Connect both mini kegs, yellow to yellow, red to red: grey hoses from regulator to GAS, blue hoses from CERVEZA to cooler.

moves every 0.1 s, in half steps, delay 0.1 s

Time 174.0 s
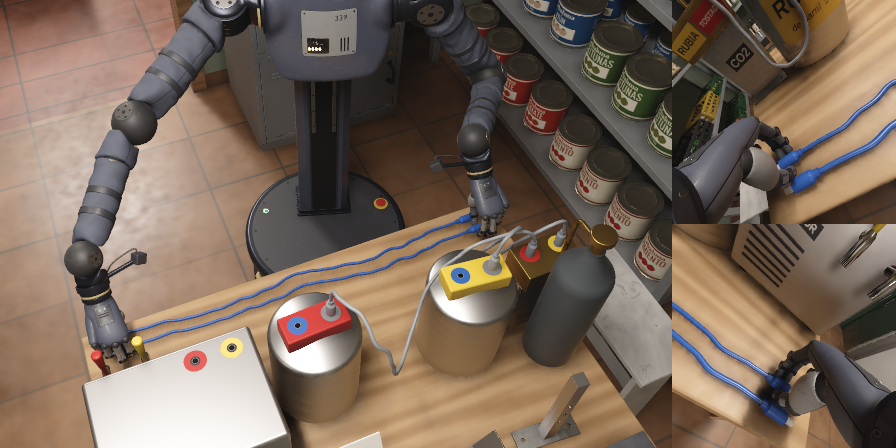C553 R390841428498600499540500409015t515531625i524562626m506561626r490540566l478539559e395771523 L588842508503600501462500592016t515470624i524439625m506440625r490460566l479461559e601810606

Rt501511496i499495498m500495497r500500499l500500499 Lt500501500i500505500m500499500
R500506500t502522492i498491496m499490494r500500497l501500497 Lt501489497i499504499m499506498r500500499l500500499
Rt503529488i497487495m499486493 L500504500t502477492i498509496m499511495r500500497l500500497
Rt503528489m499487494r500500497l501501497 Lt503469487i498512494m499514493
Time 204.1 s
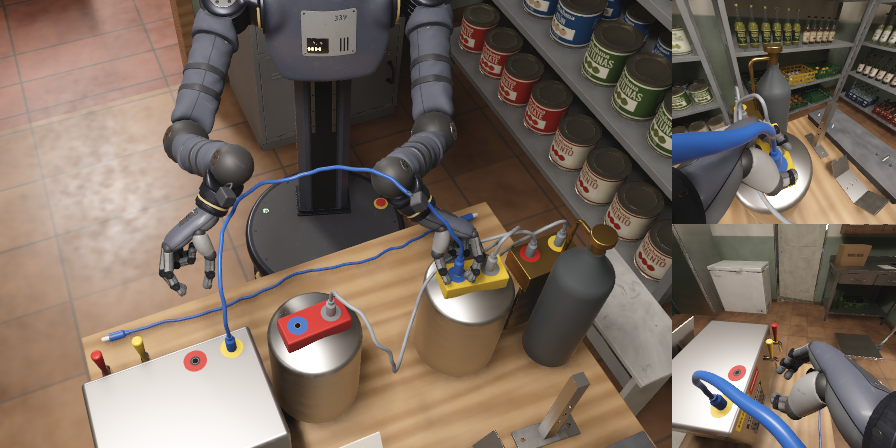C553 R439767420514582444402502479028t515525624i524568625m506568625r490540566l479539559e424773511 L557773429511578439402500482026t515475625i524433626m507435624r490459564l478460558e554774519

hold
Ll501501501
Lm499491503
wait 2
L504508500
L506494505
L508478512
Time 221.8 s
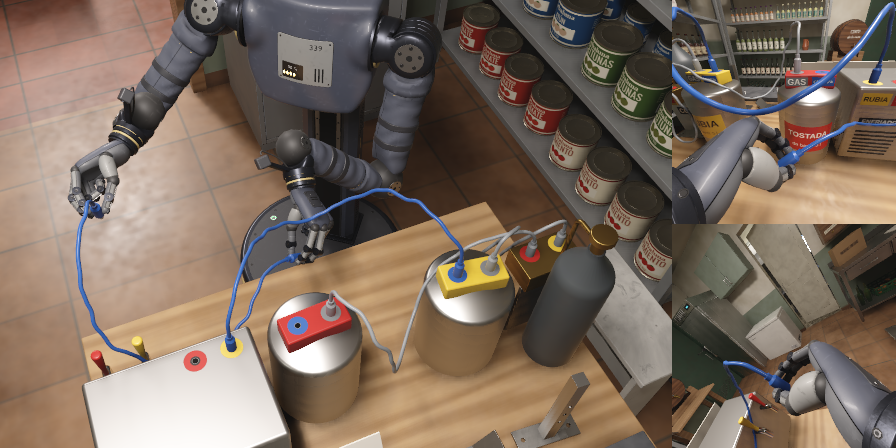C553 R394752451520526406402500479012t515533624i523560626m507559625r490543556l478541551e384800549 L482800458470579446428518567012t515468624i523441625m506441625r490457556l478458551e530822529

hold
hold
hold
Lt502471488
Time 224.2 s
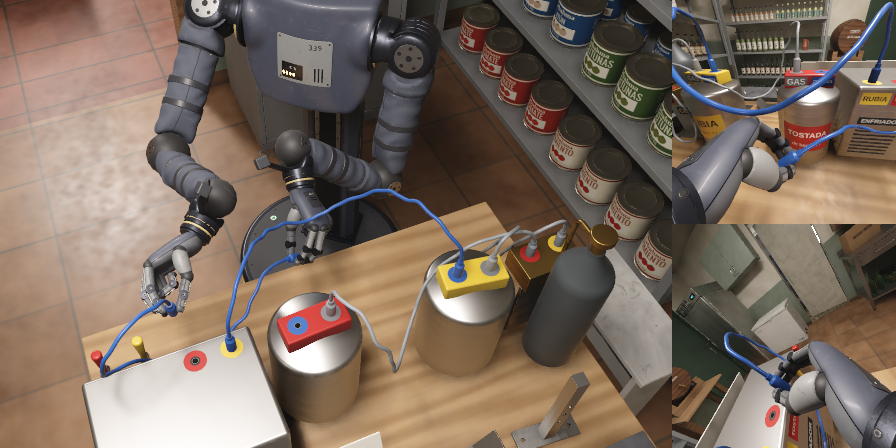C553 R431766408520526405402500480012t515533624i523560626m507559625r490543556l478541551e410791520 L482800458470579446428518567012t514468624i523441625m506441625r490457556l478458551e530822529

R508506488496500500500
R516512474490500498500
R524512461486500498500
R530512452482500496500
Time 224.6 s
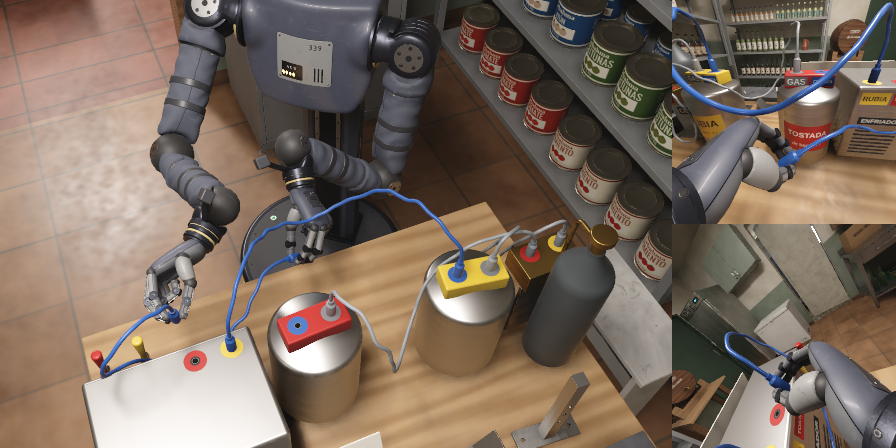C553 R433767405520521404402500480012t515533624i523560626m507559625r490543556l478541551e412791519 L481800458470579446428518567012t514468624i523441625m506441625r490457556l478458551e530822529

R531516450480500495500
R528520453482500496500e529480480
R519522467486500498500e514480482
R508522482490500498500e504488491
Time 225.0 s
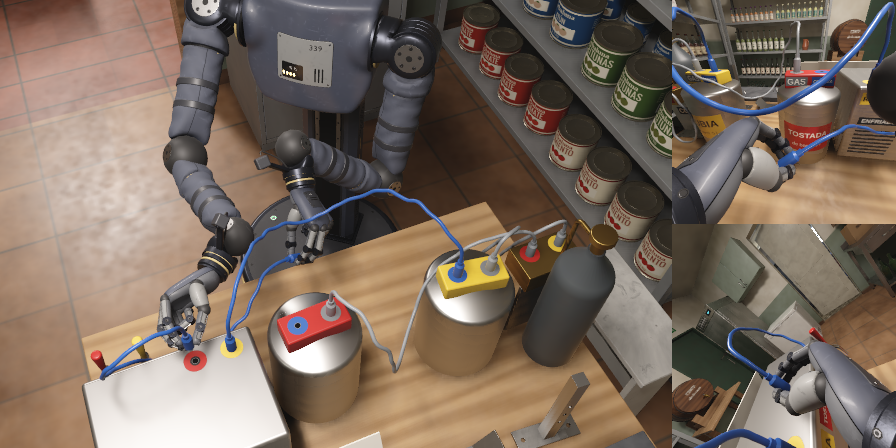C553 R439770394520507402402499480012t515533624i523560626m507559625r490543556l478541551e420789515 L482800458470579446428518567012t514468624i523441625m506441625r490457556l478458551e530822529

R503518493494500499500
R501508498
R502506501
hold
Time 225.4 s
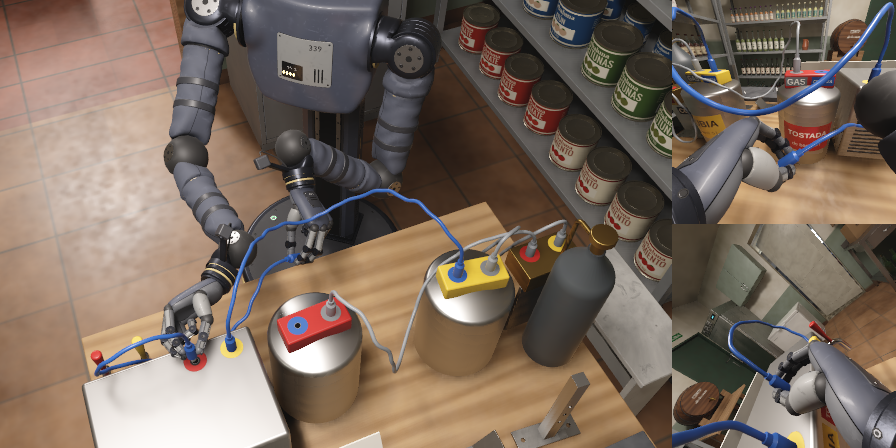C553 R439773392520503402402499480012t515533624i523560626m507559625r490543556l478541551e421787514 L482800458470579446428518567012t514468624i523441625m506441625r490457556l478458551e530822529

hold
hold
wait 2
R500502500
R502508501
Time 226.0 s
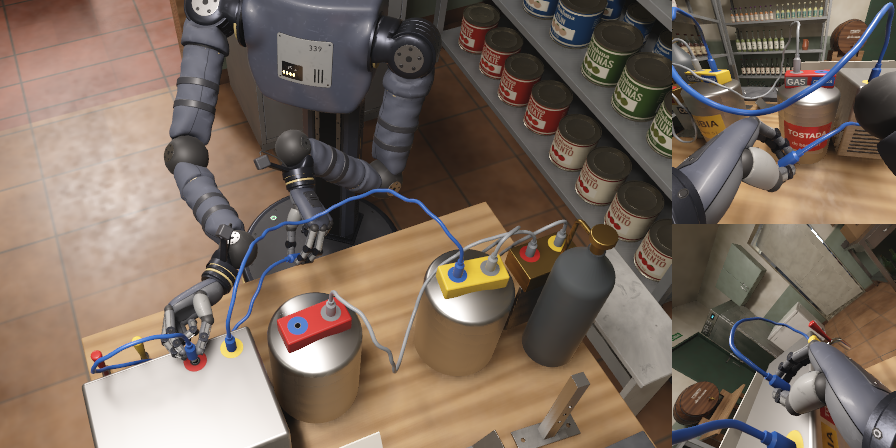C553 R440773392520503402402499480012t515533624i523560626m507559625r490543556l478541551e421787514 L482800458470579446428518567012t514468624i523441625m506441625r490457556l478458551e530822529

R501512503
R499510502
R500506500
R503508499
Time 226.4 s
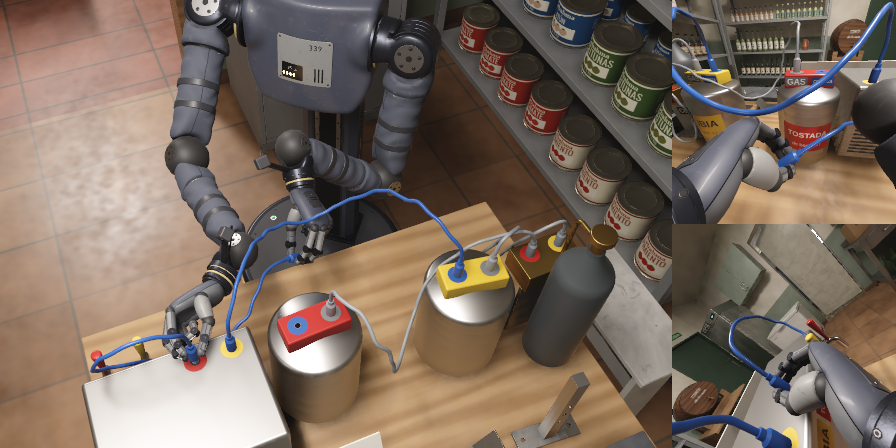C553 R440775393520503402402499480012t515533624i523560626m507559625r490543556l478541551e421788515 L482800458470579446428518567012t514468624i523441625m506441625r490457556l478458551e530822529

R502508501
R499508502
R498510499
R497512497
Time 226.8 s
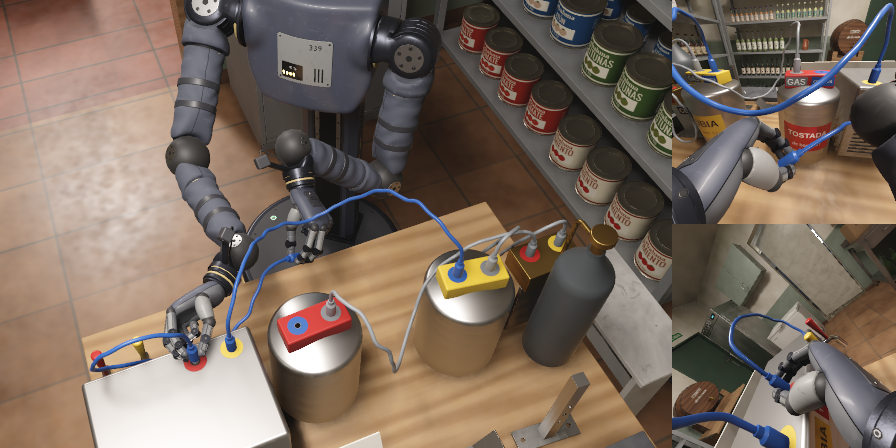C553 R440776393520503402402499480012t515533624i524560626m507559625r490543556l478541551e421789515 L482800458470579446428518567012t514468624i523441625m506441625r490457556l478458551e530822529

R500512496
R502512495 Lt502472489i498515494m499515492
hold
R501514498
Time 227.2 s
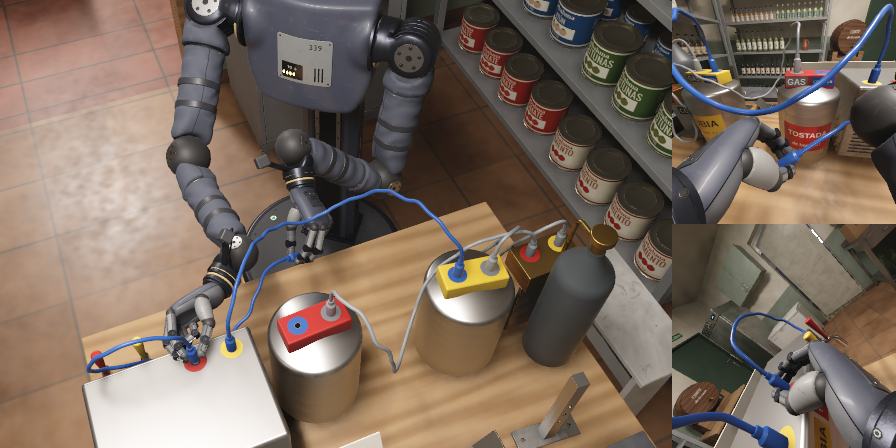C553 R440777392520502402402499480012t516533624i524560626m507559625r490543556l478541551e422788514 L482800459470579446428518567012t514468624i523441625m505441625r490457556l478458551e530822529

Rt502528489
hold
hold
hold
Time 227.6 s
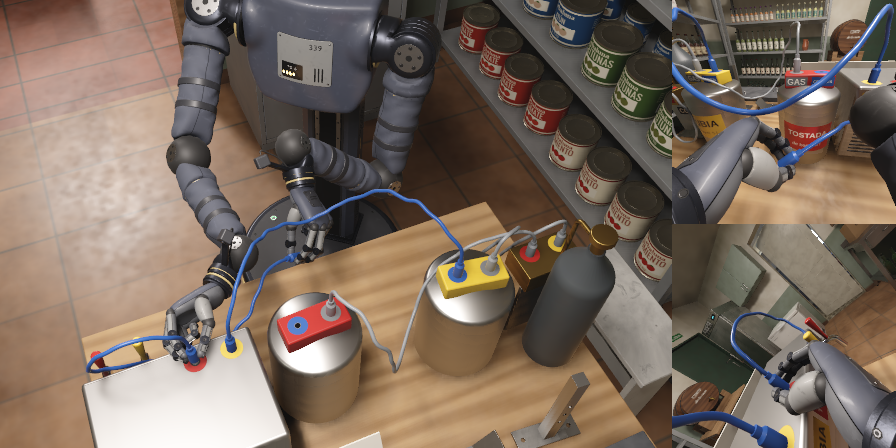C553 R440777392520502402402499480012t517533624i524560626m507559625r490543556l478541551e422788515 L482800459470579446428518567012t514468624i523441625m504442625r490457556l478458551e530822529

R502514501502500501500t500527489
R504514502501500503500
R504516502
hold
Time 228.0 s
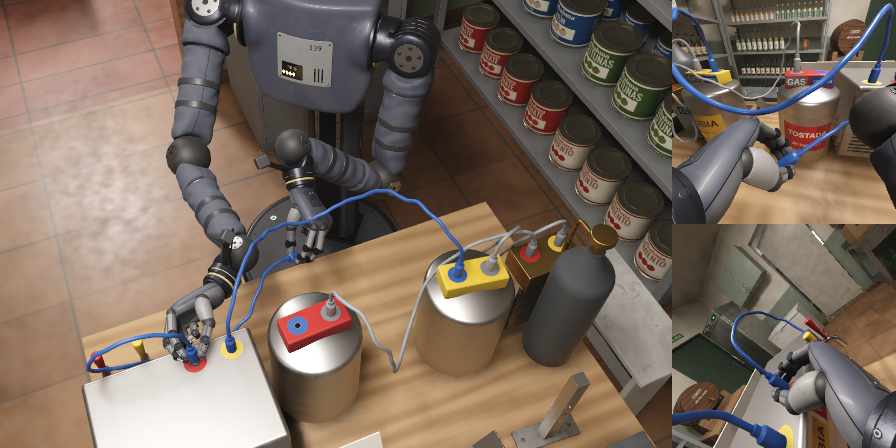C553 R440777393520502402402498480012t517533624i524560626m507560625r490543556l478541551e422789515 L482800459470579446428518567012t514468624i523441625m504442625r490457556l478458551e530822529

hold
hold
R500512500
hold
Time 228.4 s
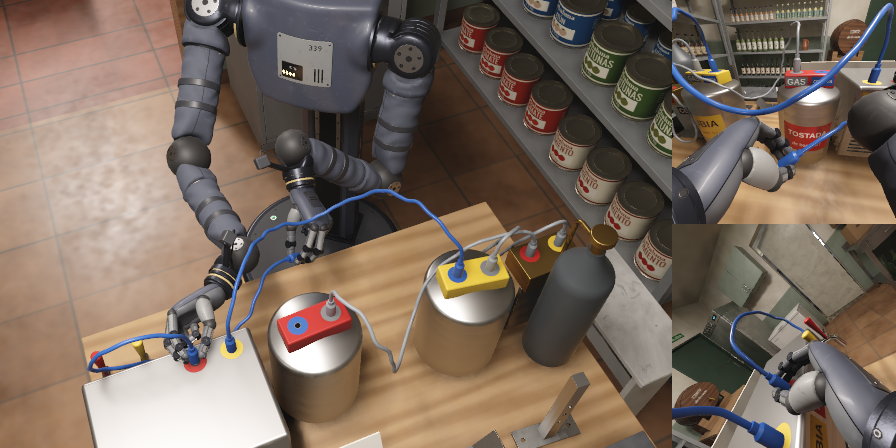C553 R440778393520502402402497480012t516533624i524560626m507560625r490543556l478541551e422789515 L482800458470579446428518567012t514468624i523441625m504442625r490457556l478458551e530822529

hold
R500500500t500518494i499490496m499490496
R500490500t500504499i500497499m500498499e488492497
R502490501t500499500i500501500m500501500
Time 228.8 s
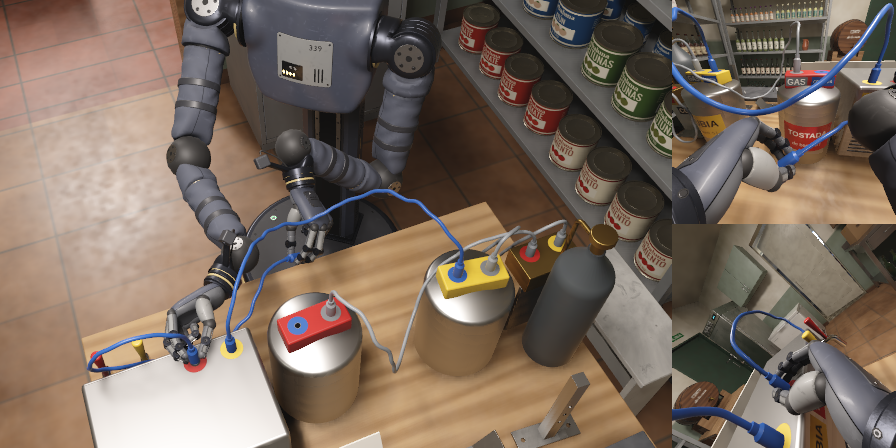C553 R440778393520503402402498480012t515532624i524560626m507560625r490543556l478541551e422789515 L482800458470579446428518567012t514468624i523441625m504442625r490457556l478458551e530822529

R501490503502500501500t501498500i499503500m500503500
R501488503508498501500t501498499i499504500m500504500
R500488500518498504500t501496500i500506500m500505500r500499501l500500501
R498486499525498507500t500497500i500504500m500503500r500498504 Lt501472489m501514494
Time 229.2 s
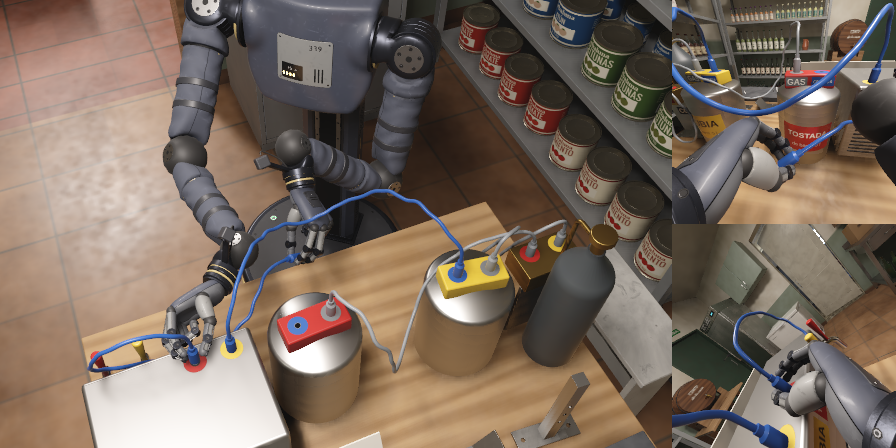C553 R440776393520508402402498479019t516530624i523564626m507564625r490543556l478541551e420788514 L482800458470579446428518567012t514468624i523441625m504442625r490457556l478458551e530822529

R499484497533496508500t500499500i500502500r500499503l501498505e485466485
R501480498536496507500r500498506l500499503e485456480
R501480498535496509500i500499500r500499504l501497504
R501484498537496510500r500500504l501498503
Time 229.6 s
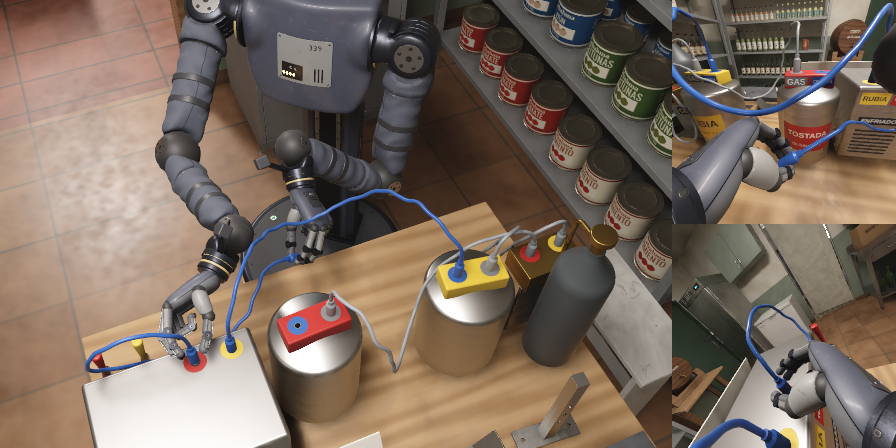C553 R440773393522532408403498476023t516528624i524567626m507566626r490541561l478540555e418781511 L482800458470579446428518567012t513468624i523441625m506441626r490457556l478458551e530822529

R502484496538496508500t499500500r500500502l501499503e504446476
R503484497536496507500r500500502e499430473 Lt502472489m499515492
R502484496535496509500r500500502e501422474
R501488498535496509500r500500502l500501501e506420476
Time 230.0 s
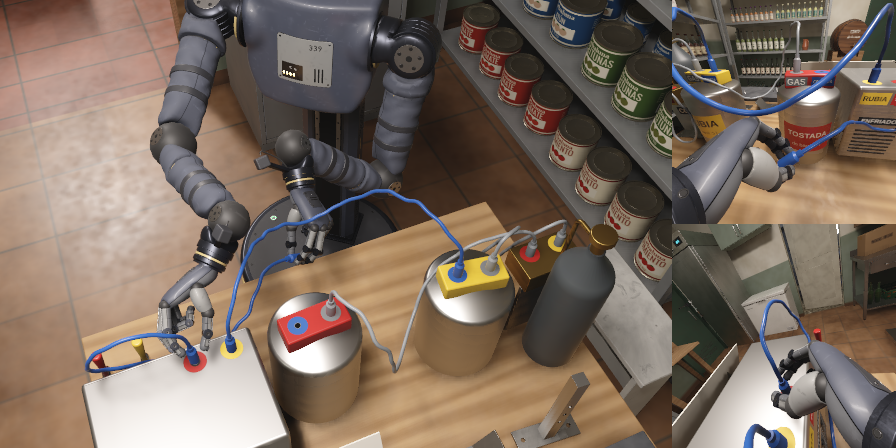C553 R441771392522557421404499473023t515528624i524566626m507566626r490541564l479538558e418770506 L482800458470579446428518567012t513468624i523441625m505441625r490457556l478458551e530822529

R501492498536496507500e516420479
R502494496532498508500e526430485
R500496496525498507500
R501498498516498503500e523466493
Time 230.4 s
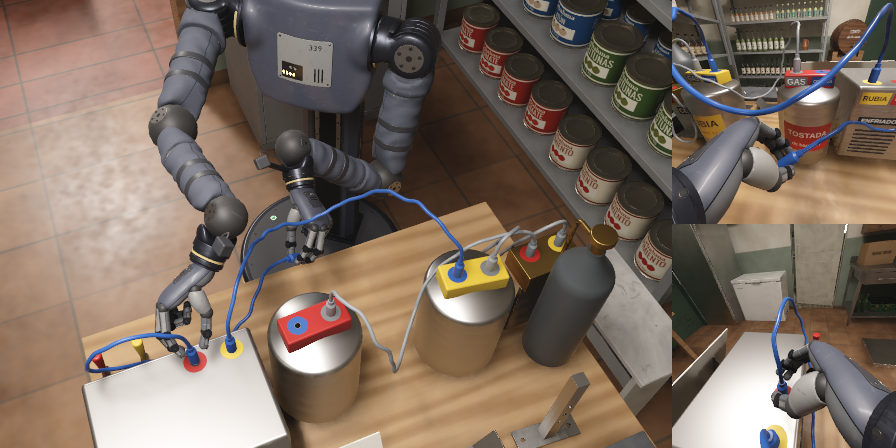C553 R441770392519576437404500470023t515528624i524566626m507566626r490541566l479539559e421753502 L482800458470579446428518567012t513468624i523441625m504442625r490457556l478458551e530822529

R500498500508500501500
hold
hold
hold
R498506504t500503500i500495500m500495500e488498501
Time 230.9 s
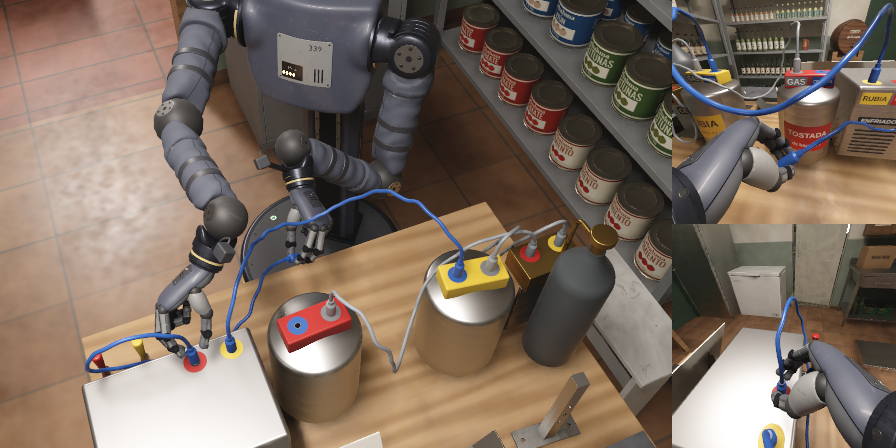C553 R441770392518579442405500470023t515528624i524566626m507566626r490541566l479539559e425748501 L482800458470579446428518567012t513468624i523441625m504442625r490457556l478458551e530822529

R498512505t500504500i500494500m500494500e484498502
Ri500494500m500494500
Rt500504500i500494499m499500499
R502502501t500504500i500494499
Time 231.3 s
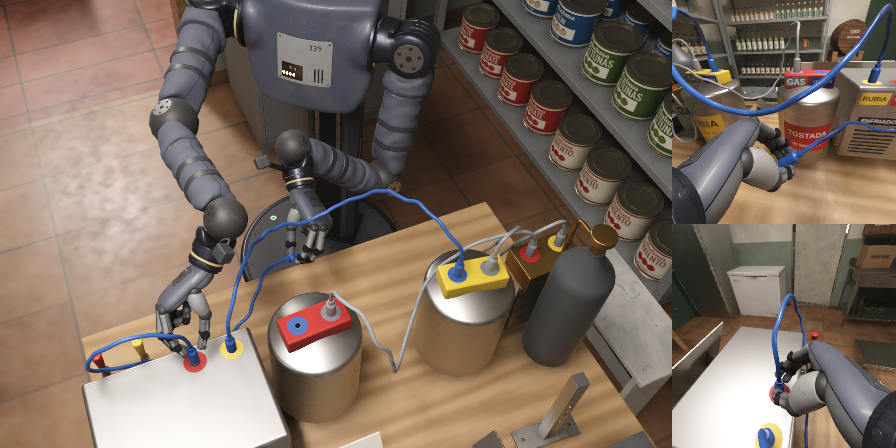C553 R440771393518579442404500470014t515531624i524560626m507561626r490541566l479539559e423748501 L481800458470579446428518567012t513468624i523441625m504442625r490457556l478458551e530822529

Ri500494500m500502500
Rt500504500i500501500
Rt501507498i499496498m500497499
Rt503523490i497488494m499488495r500500497l500500498
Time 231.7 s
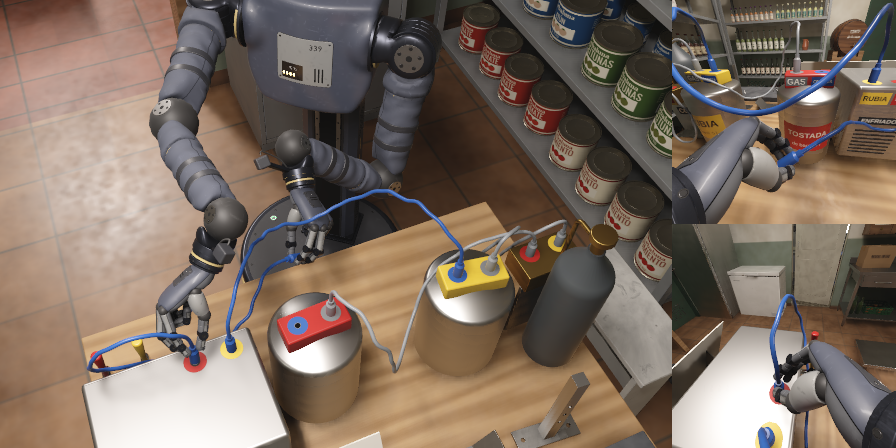C553 R440771393518579442405500470010t515534624i524557626m506563625r490541566l479539559e423748501 L482800458470579446428518567012t513468624i523441625m504442625r490457556l478458551e530822529

Rt505536480i495479490m499482490
Rt505537479i495479490m499482491r500500497l501500497
Rt504531484i494483493m499484493r500500497 Lt503472489i498516493m501514493
Rt504530484m498483492r500500497l501501498
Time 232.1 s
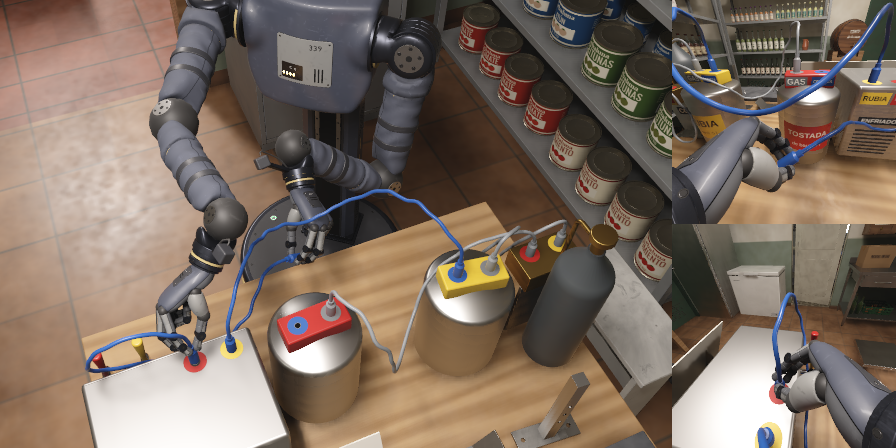C553 R440771393518579442404500470002t516540622i527552624m507561625r490541563l479539557e423748501 L482800458470579446428518567012t513468624i523441625m504442625r490457556l478458551e530822529

Rt505530484i494485493m499482491r500500497l501501498
Rt508533482i498481491m500481490r500500497l500500498
Rt509537479i498478490m501479489l500500498
Rt510540474i497476488m500477487r500501497l500500498
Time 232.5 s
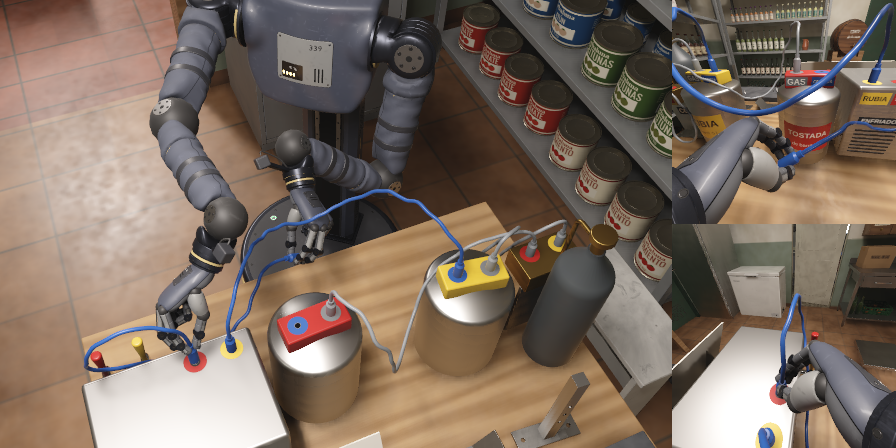C553 R440771393518579442405500470003t511540622i521554625m504561625r490541560l479540554e423748501 L482800458470579446428518567012t513469624i525442625m505441625r490457556l478458551e530822529

R500502500t510542472i496475487m500475486l500501498
Rt510542472m499474486
Rr499501499l500501499
R501504498t509538476i494478489m498476487r499501499l500501499 Lt504471489
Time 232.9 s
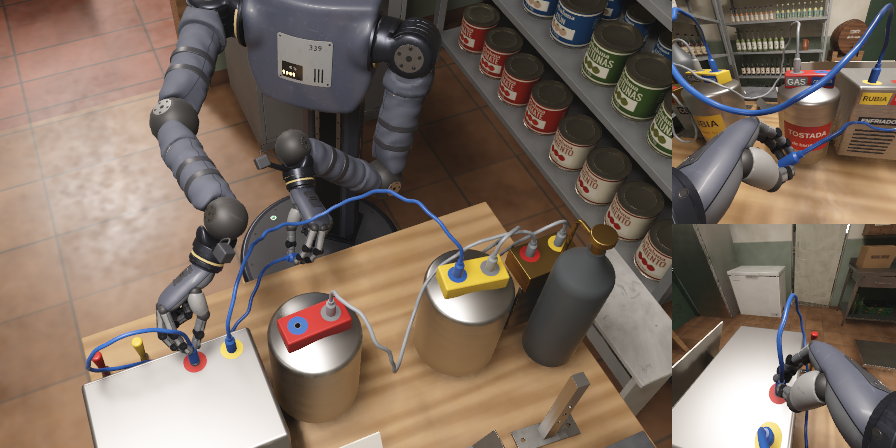C553 R440771393518579442404500470001t512541622i524553625m506561625r490541557l479541552e423748501 L482800458470579446428518567012t513469624i525442625m505441625r490457556l478458551e530822529

R502512496t508535480i495480490m499478489
R501522492t509539476i494477488m498476487r500501499e504500500
R502530490t510543472i493475486m499473485e507500499
R502538490e508504497
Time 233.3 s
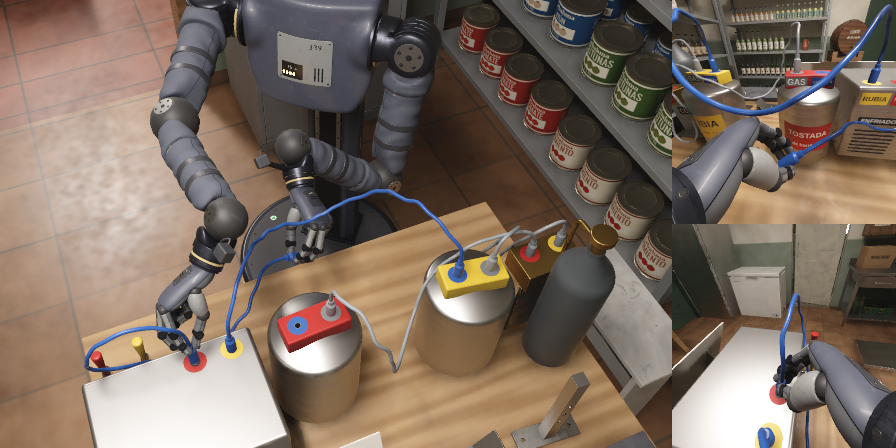C553 R440771393518579441405500470001t512541622i524554625m504561625r490542556l478542551e423748501 L482800459470579446428518567012t514469624i525442625m505442625r490457556l478458551e530822529

R501544487e507510499
R502552486e509514500
R502560486e506512501 Lt505470488i496515494
R500564485
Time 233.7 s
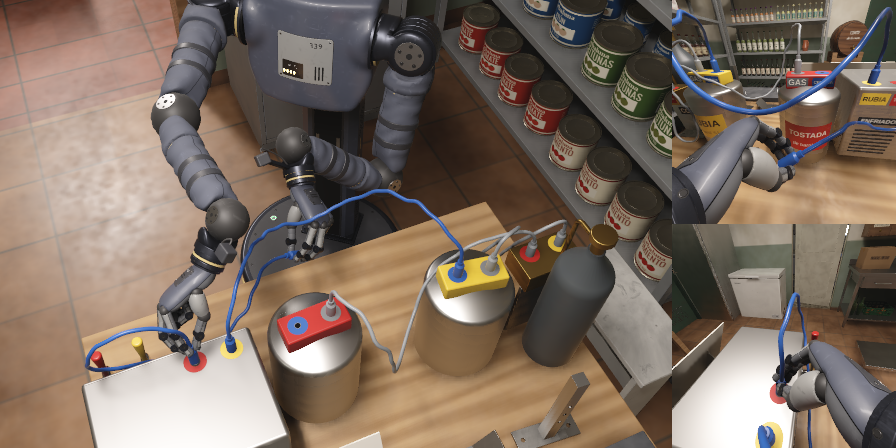C553 R441772393518578440405499470001t513542622i525553625m506562626r490543556l478542551e424747501 L482799460470579446428518567012t514469625i525442625m505442625r490457556l478458551e530822529

R498564486
Rt508540474i492476487m498473485
R498562484
hold
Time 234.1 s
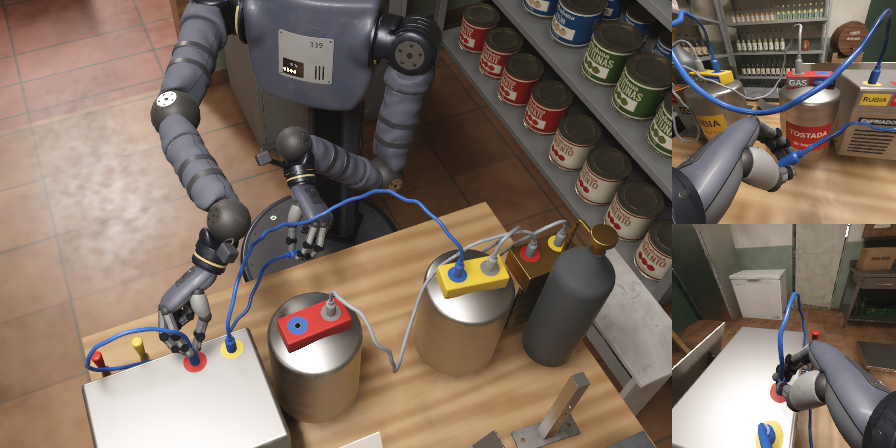C553 R441772393518578440405498470001t514543622i526554625m506563626r490543556l478542551e423746501 L482799460470578446428518567012t514469625i525442625m505442625r490457556l478458551e530822529

hold
hold
R498528495t508540473i491473486m498471485e494496499
R499506497e487478501
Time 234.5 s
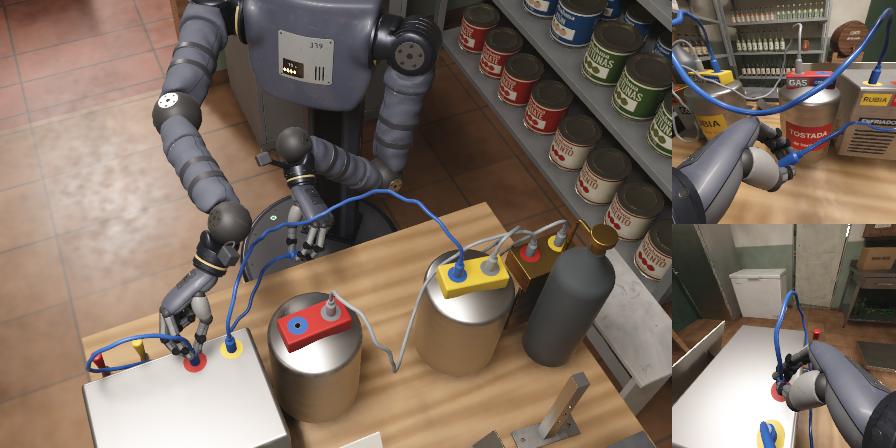C553 R441773392518578440405498470002t515543622i526556626m507564626r490543556l478542551e424746501 L482799460470578446428518567012t514469625i525442625m505442625r490457556l478458551e530822529

R499504497
R500504500
hold
hold
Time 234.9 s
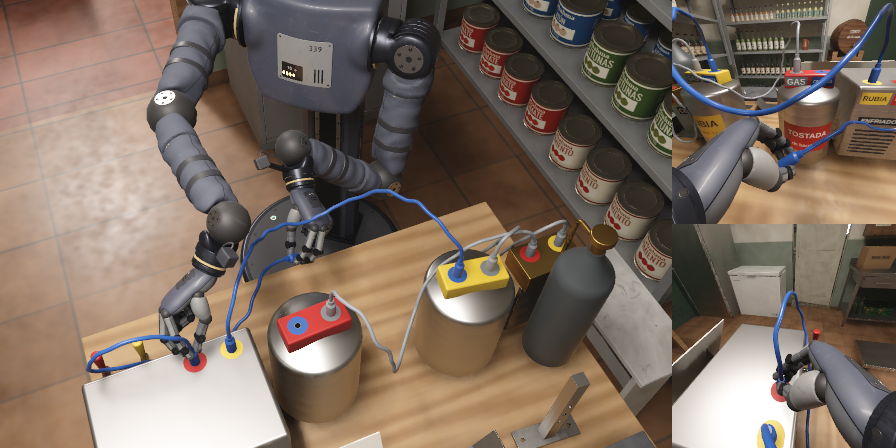C553 R441773392518579442405500470001t513543622i526556626m506563626r490543556l478542551e423743501 L482800458470579446428518567012t514469625i525442625m505442625r490457556l478458551e530822529

R500500500500500500500 Lt505470488i496516493
hold
hold
hold
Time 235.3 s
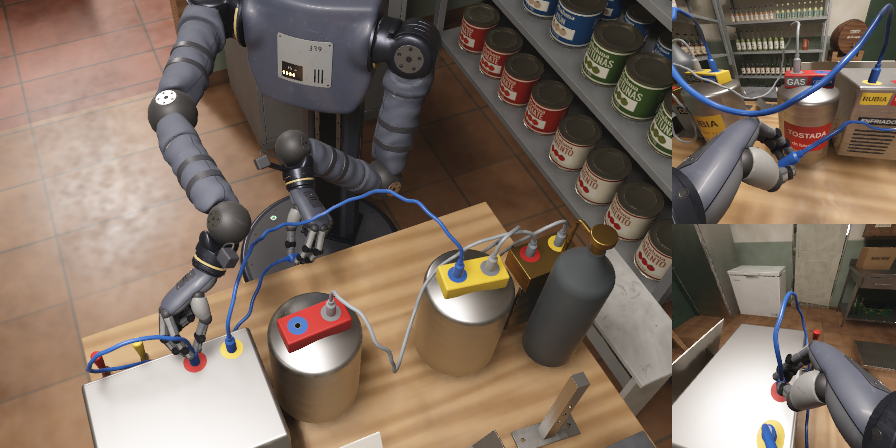C553 R441773392518580442405499470001t513543622i526556626m505563626r490543556l478542551e423743501 L482800458470579446428518567012t514469625i524442625m505442625r490457556l478458551e530822529

Rt509540474m499472485 L501490494495494502500e503496484
Rt507532482i494479490m499476488r500500501l500500501 L500480485489488504500e496492474
Rt504509496i497495496m500490495r500499504l501498503 L500464471483482508500e490486463
Rt502487502i499510500m500502499r500498508l501498507 L500448461478478510500e485480456
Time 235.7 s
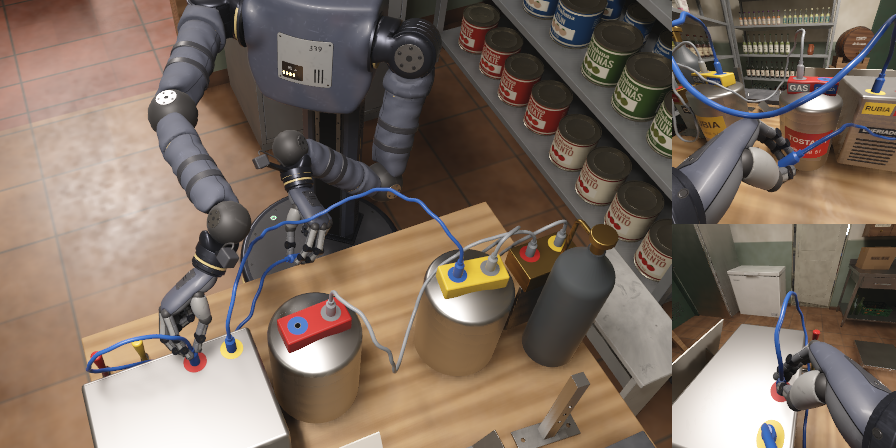C553 R441773392517580443405500470002t513543622i524556626m508563626r490543556l478542551e423743501 L482797456472575441423519561012t514469625i524442625m505442625r490457556l478458551e530821526

Rt502482502i501513499m498505499r500499505l500499504 L502440452475478511500e485474445
R499500502t501481502i500512499m499506499l500499502 L500436452474478510500e484472442
R495496515499500497500t500489501i500506500m500505500r500500502l500500502 L499438458476478509500e482468443
R487490529t500498500i500501500m500501500 L497444463478476510500e482464443
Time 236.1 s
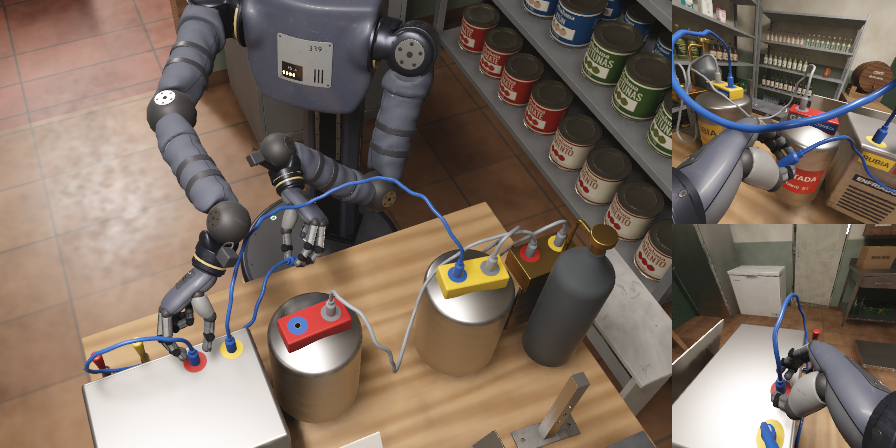C553 R441773393518580442405500470029t515525624i524569625m506568625r490541562l478539556e422743501 L482783445478561424413523543012t514469625i524442625m505442625r490457556l478458551e526816515

R475480546501498498500r500500502 L496450470478474510500e484460442
R468472556503496497500t500502500r500500502l500500501 L497454472480472511500e482458448
R459468558504494495500 L497460477482472511500
R450468557504492495500r500499501l501500501 L499464478484472510500
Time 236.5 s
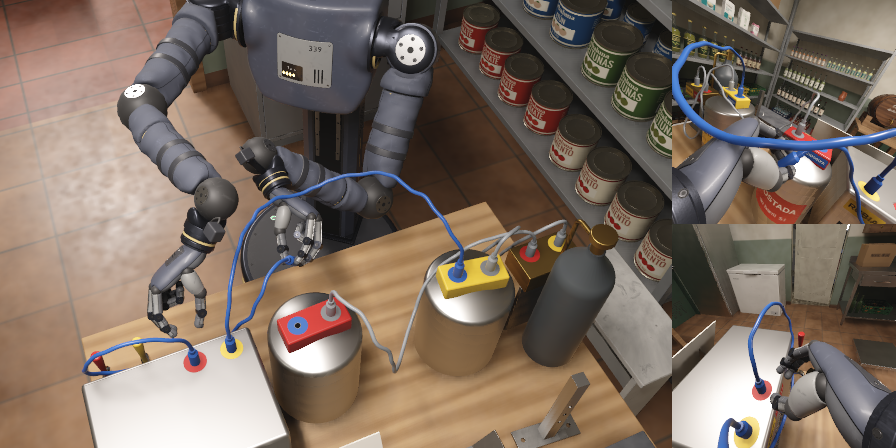C553 R436768403521580443405502469029t515525624i524569625m506569625r490541565l478540559e408742504 L482772438490547412404520521012t514469625i524442625m505442625r490457556l478458551e522808503

R442468551504492495500 L498470479486470511500e451478498
R437470542505492494500 L497472481486470511500e445480506
R433472536503492493500 L499476482486470511500e447478505
R431472531501494492500 L503476479484470510500e451474502
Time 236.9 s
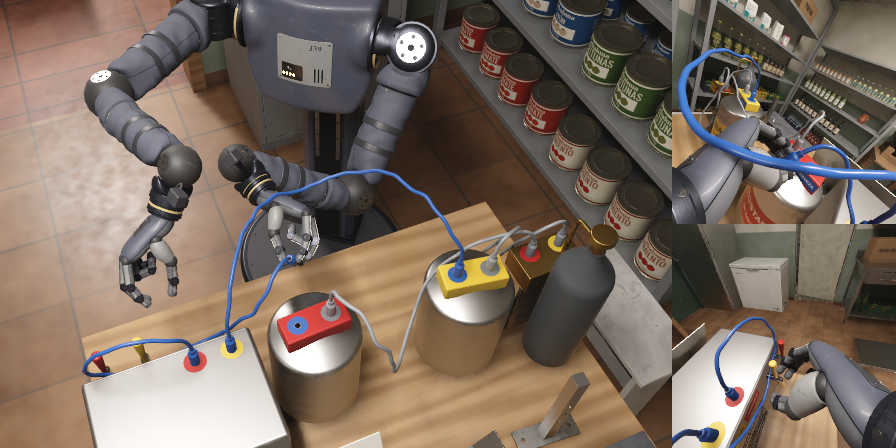C553 R423762414527580447407507463029t515525624i524569625m506569625r490540566l479540559e391741512 L482765433507537408401513498012t514469625i524442625m505442625r490457556l478458551e512802501

R433470527499496493500l500499500 L503482479487472509500e455472502
R442472527497498492500 L502488486490482507500e471480500
R466484518 Li496517492m501513494
R490494507
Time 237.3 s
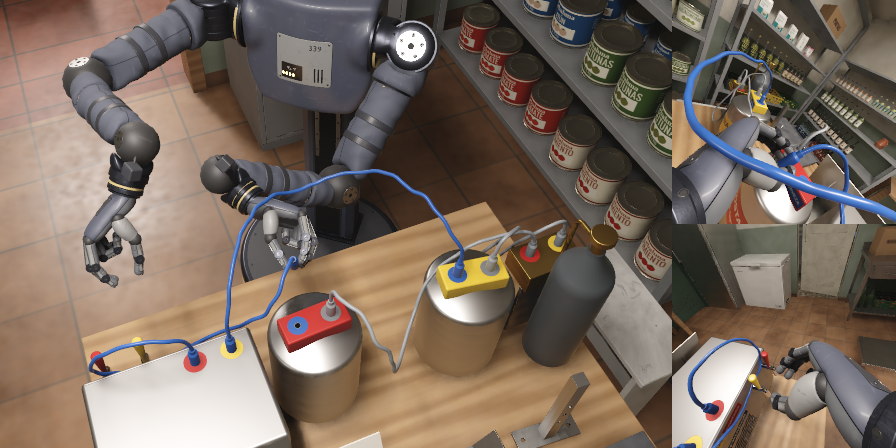C553 R410756420533578446409512461029t515525624i524569625m506569625r490540566l479539559e379740521 L483762429521531407402506480012t514469625i524442625m505442625r490457556l478458551e503797502

L503500499500500500500
R503500499 L503502499i498516493m499512495
hold
hold
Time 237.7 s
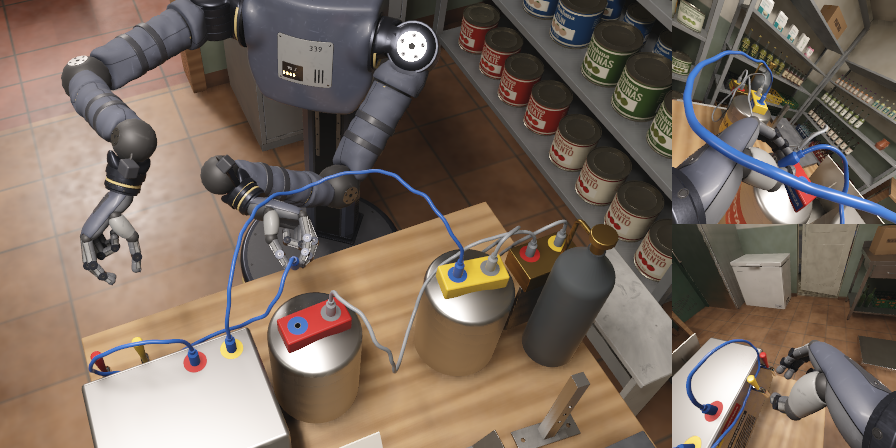C553 R410756420533578447409512461029t515525624i524569625m506569625r490540566l479539559e378740522 L483762429521531407402506480012t514469625i522442625m507442625r490457556l478458551e503797502

R497500501
L499500502
hold
hold
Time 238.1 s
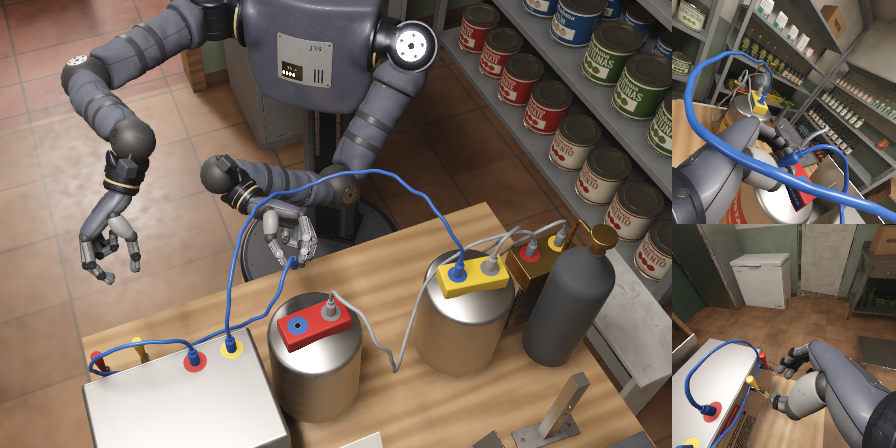C553 R410756420533578447409512461029t515525624i524569625m506569625r490540566l479539559e378740522 L483762430521531407402506480012t514469625i522442625m507442625r490457556l478458551e503797502

hold
hold
hold
hold
R500500500
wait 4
L503500484496498500500e506492487
L503500464492496499500e512482473
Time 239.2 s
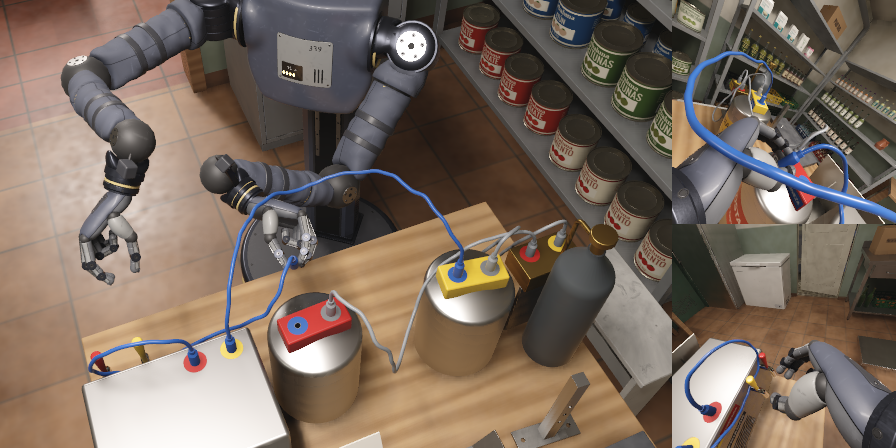C553 R410756420533578447409512461029t515525624i524569625m506569625r490540566l479539559e378741522 L483762429521530407402506480012t514469625i522442625m507442625r490457556l478458551e502797502

L504500447489494500500e517472462
L505500436485492500500e518464455
L506498433481490498500e516456455
L505500436477490498500e512454459
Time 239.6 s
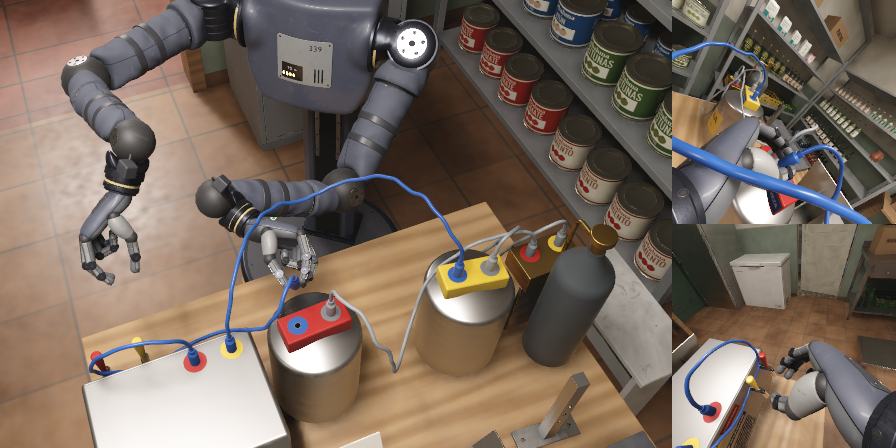C553 R410756420533578447409512461029t515525624i524569625m506569625r490540566l479539559e378741522 L483761417526521406403505474012t514469625i522442625m507442625r490457556l478458551e505791494

L503510449474490499500i499515494m498513494e504460471
L503520464474488499500e495466482
L502530481479490497500e493478490
L500534496487494499500e497492497
